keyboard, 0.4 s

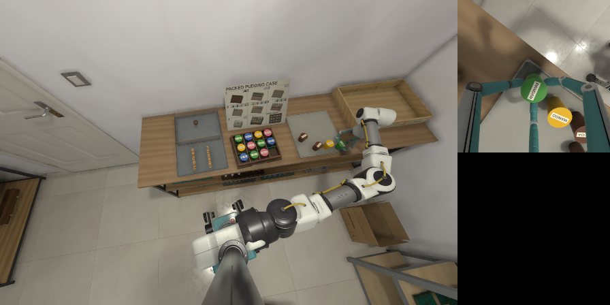R 730 924 454, 0 100 0, -96 0 -27, 43, tips 0 -27 198, 25 14 199, -24 14 199. Base. Camera 980, -1 92 40, 100 1 0

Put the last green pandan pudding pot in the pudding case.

> a2 r49 s1 x15 thumb 0 -2 2 index 3 1 2 middle -3 1 2
